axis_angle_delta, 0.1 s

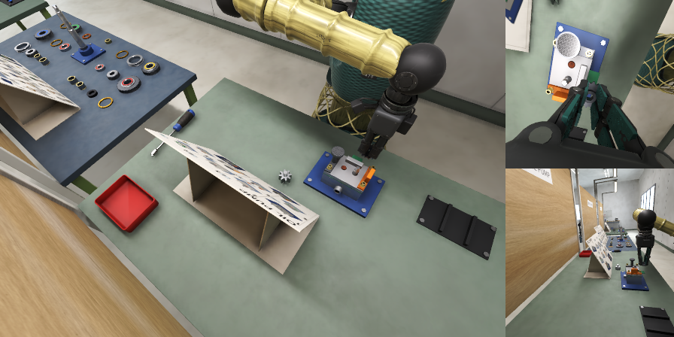R 656 60 145, 0 0 -100, -98 20 0, 16. Base. Camera 1113 -21 674, -44 -29 -85, -43 90 -8

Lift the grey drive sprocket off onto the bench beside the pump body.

position: -4.1 0.9 -1.7; rotation: 0.01 0.99 0.13 0.4; gripper: 0.0
base: 0.0 0.0 0.0
